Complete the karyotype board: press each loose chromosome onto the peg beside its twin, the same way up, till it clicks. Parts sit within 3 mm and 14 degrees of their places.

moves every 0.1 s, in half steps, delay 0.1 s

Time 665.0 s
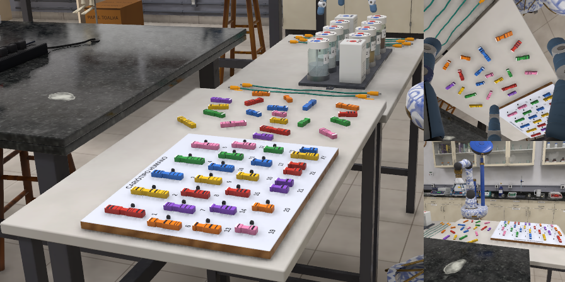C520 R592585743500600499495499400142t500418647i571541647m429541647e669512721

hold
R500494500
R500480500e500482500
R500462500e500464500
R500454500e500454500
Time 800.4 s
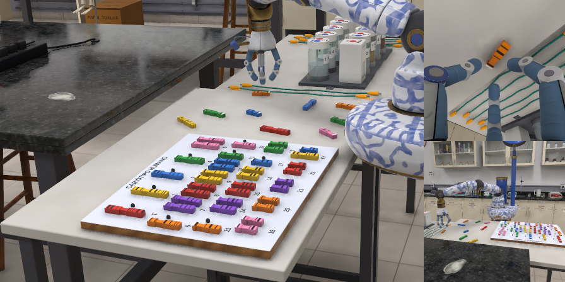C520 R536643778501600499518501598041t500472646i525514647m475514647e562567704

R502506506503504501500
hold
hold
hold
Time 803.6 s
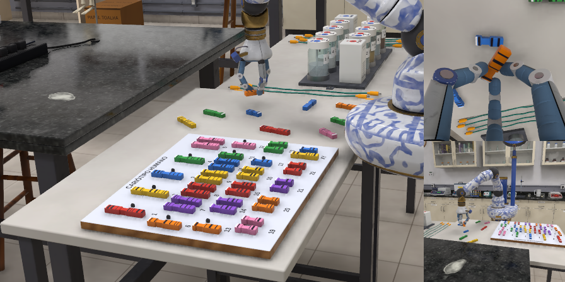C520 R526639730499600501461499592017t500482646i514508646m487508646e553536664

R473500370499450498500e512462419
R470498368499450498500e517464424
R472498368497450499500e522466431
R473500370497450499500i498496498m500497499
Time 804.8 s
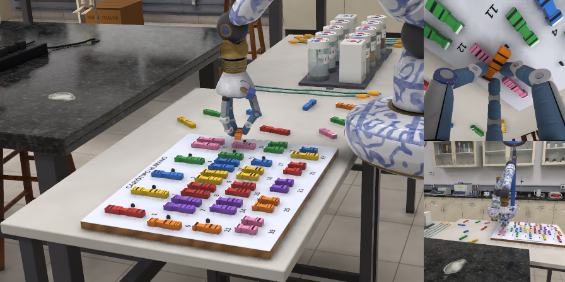C520 R510639651500600501401500511018t500482647i514508646m486508646e565522627

R473500370498450501500
R473500370498450501500
R474500369498450501500e502520453
R473500370500450500500
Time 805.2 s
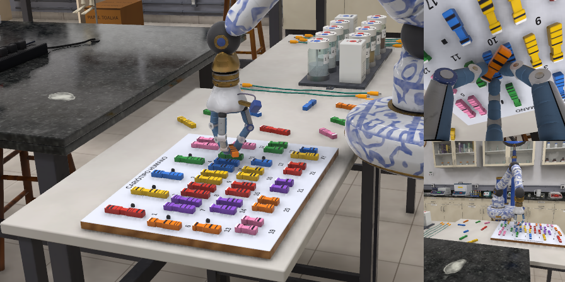C520 R504639624500600500403500474018t500482647i514508646m486508646e566524618

R474500369500450500500
R473500370498450501500
R473502370498450501500
R473502370498450501500
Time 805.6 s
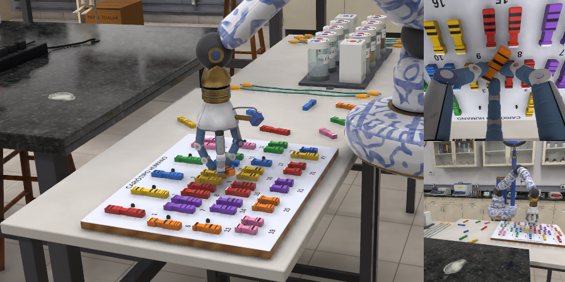C520 R498639596500600501419500441018t500482647i514508646m486508646e565530608

R474502369498450501500
R474502373498452501500t500505498i499496500e482564455
R477506389498458501500
R482512407498464501500
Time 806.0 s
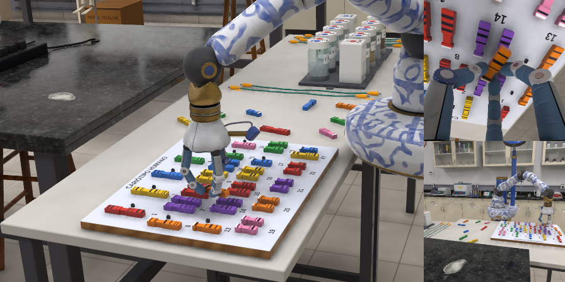C520 R492639567500600501447501415018t500482646i514508646m486508646e560546597

R488516436498474501500
R492518460498484501500
R495512480
hold
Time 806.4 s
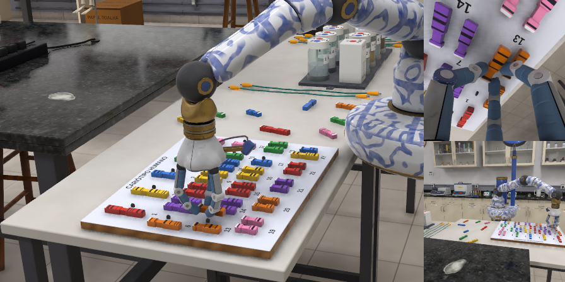C520 R490643557500600500459500409018t500482647i514508647m486508646e558555594

hold
hold
hold
R504500501500496500500
R510502503500494500500
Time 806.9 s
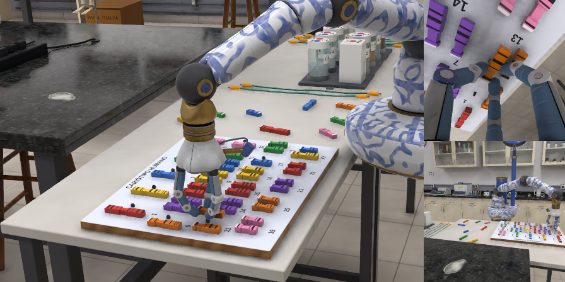C520 R490643557500600500459500409018t500482647i514508647m486508646e558555594

R509506501
R504510501i498496498m501498500
R500512500
R501510502
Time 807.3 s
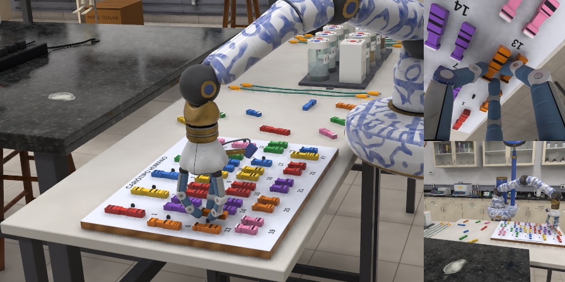C520 R492644557500600500462500408018t500482647i514508646m486508646e558554594

R501508502
R500506500
R500506500
R500506500
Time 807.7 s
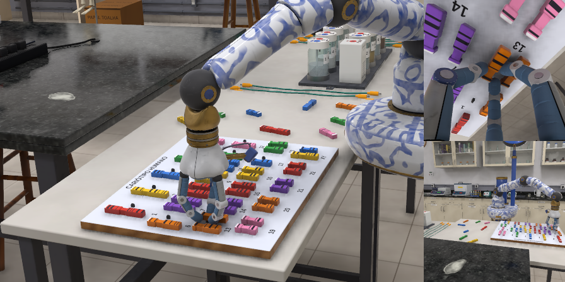C520 R491646557500600500461500408018t500482647i514508646m486508646e558555594

R500504500
R500502500
Ri499497499m500498499
hold
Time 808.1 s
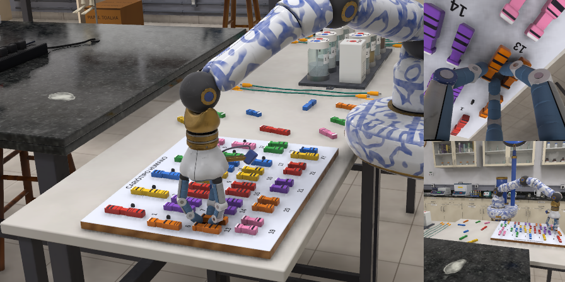C520 R491647557500600500461500408018t500482647i514508646m486508646e558555594

Rt500503499i499498499
R500498500t500501500i500499500m500499500
Rt500499500i501500500m500500501
R500496500t500499500m499501501
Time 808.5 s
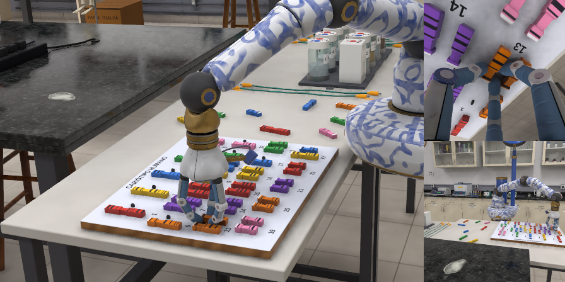C520 R491647557500600500461500408019t500481647i514508646m486508646e558555594

R500494500t500498499i502501500m498501500
R500484500t500498500i503501500m497502500
R500478500500502500500t500496500i505503500m494503500
R500478500500514500500t500497500
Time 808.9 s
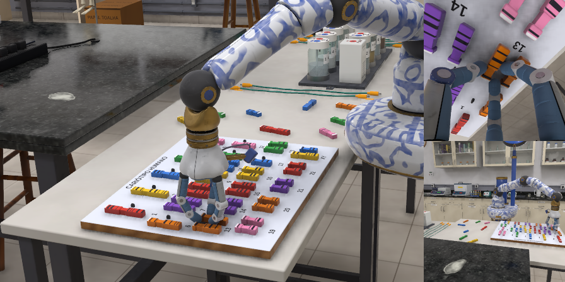C520 R491645557500600500461500408023t500479647i516509646m484509647e558555594

R500486500500528500500t500504500i497499500m503498500
R501492504500536500500t500511500i491495500m509495500
R503498508500538500500i492495500m508495500
R503502509500538500500t500510496i488493494m513493494
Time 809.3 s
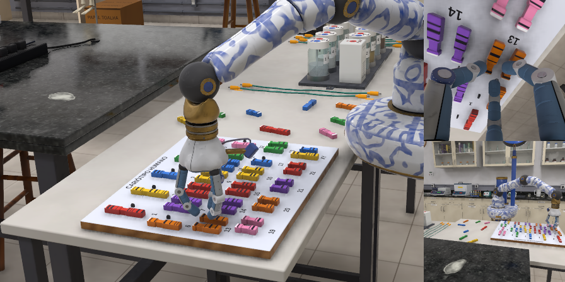C520 R492642557500600500447500415020t500482647i516509647m484509647e559553594

R503504508500538500500t500502500i499499500m502499500
R501506504500538500500t500506498i494496497m507496497
R501508502500534500500t500516491i481489487m519489486
R500512500500522500500t500499500i501501501m499500500
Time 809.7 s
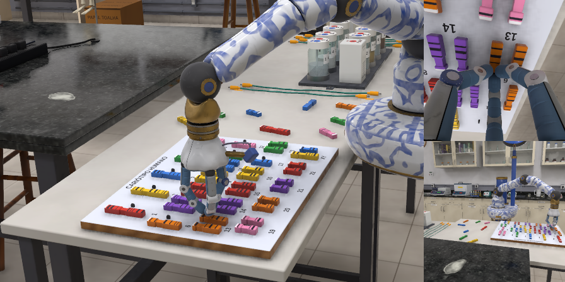C520 R492643559500600500425500434003t500490646i508505645m492505645e560553593

R501514502t500502499i498499499m503498498
R501518502t500497502i503502503m497502503
R501524502t500504499i494497497m507496497
R500528500t500511494i484491490m516491489
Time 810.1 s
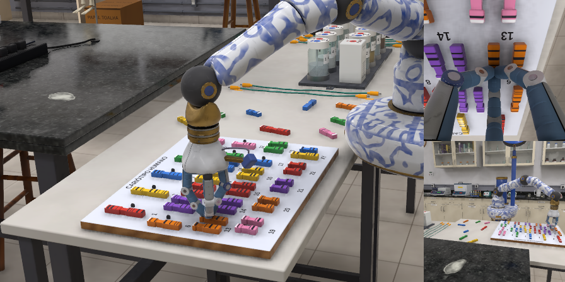C520 R492645559500600500419500441000t500492644i507504644m493504645e560553592

R500532500t500516491i479487484m522487483
Rt500514492i481489486m520488484
R497528499t500513493i482489487m519489485
R497514499t500508496i487492492m513492490
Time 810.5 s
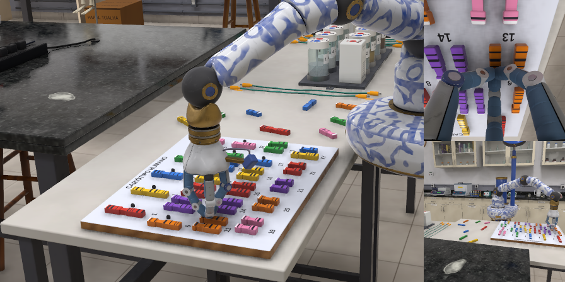C520 R492645559500600500419500441000t500494643i505504643m495503644e559554592

R497496499t500498501i499499499m501499498
R497474499t500486503i512507503m488507502e510486499
R500456500t500480503i517510503m483510502e512480498
R502462499t500482502i517510502m484510502
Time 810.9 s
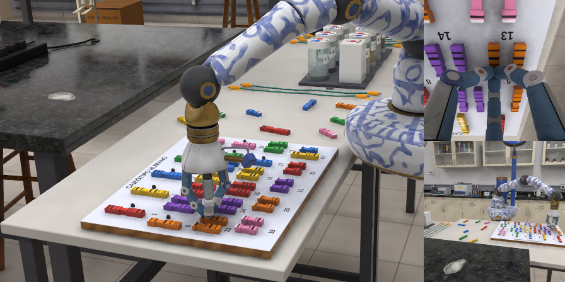C520 R492643559500600500419500441004t500489644i508505644m492504644e560553592

Ri510506501m490506501
hold
hold
R504500522500510500500
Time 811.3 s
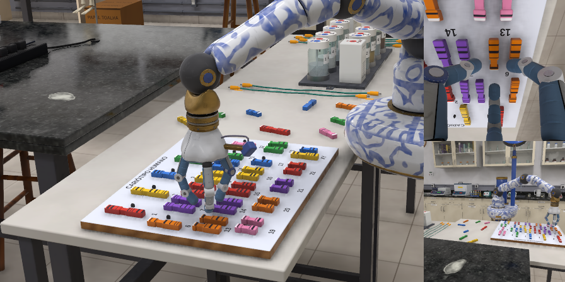C520 R492639558500600500419500441040t500472646i524514646m476514646e561551592

R508500546500522500500
R515498577500540500500
R520498603500552500500
R525498623500562500500
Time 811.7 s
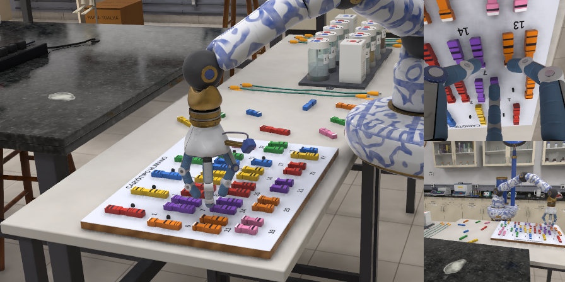C520 R494639570500600500409500459041t500471646i524514646m476514646e564541596

R526498633500566500500
R527498635502568499500e517456530
R526498633502568499500e515464529
R526498633502568499500e507470531
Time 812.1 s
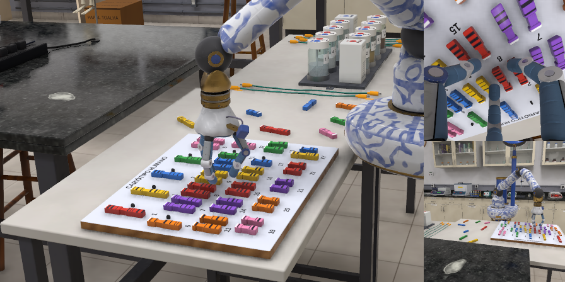C520 R500639597500600500400500506041t500471646i524514646m476514646e568531604

R527498635500566500500e502474535
R527500635502566499500
R527500635502568499500
R526498633502568499500
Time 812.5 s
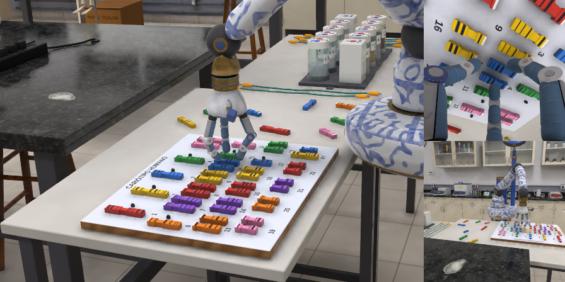C520 R505639622500600499412500547041t500471646i524514646m476514646e568527610

R527498635500566500500
R529500634502566499500
R529500634502568499500e477506536
R528500632502568499500e473512537
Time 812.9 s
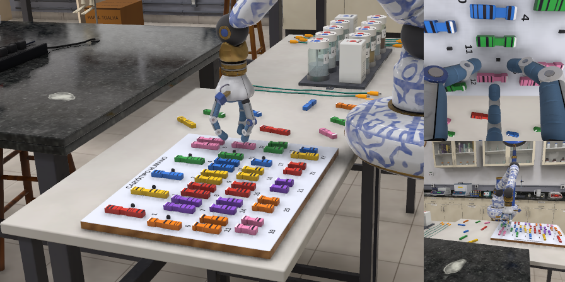C520 R511639650500600499445500583041t500471646i524514646m476514646e565524619

R526500633502566499500e469514545
R527500635502566499500e467518550
R528500632501566502500e464522555
R528500632501568502500
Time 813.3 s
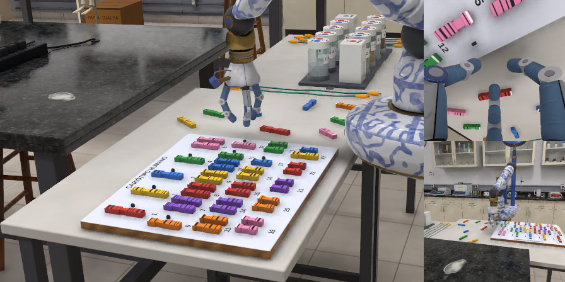C520 R517639681500600500497500600041t500471646i524514646m476514646e557529632

R528500632502568499500
R528500632502566499500
R527504628503564501500
R524510615501558502500e474546569
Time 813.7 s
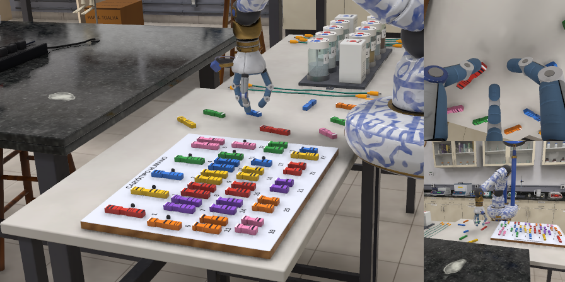C520 R523639709500600500545500590041t500471646i524514646m476514646e550536647

R521516594501548502500
R513522566502534499500
R508524542502522499500
R505518520
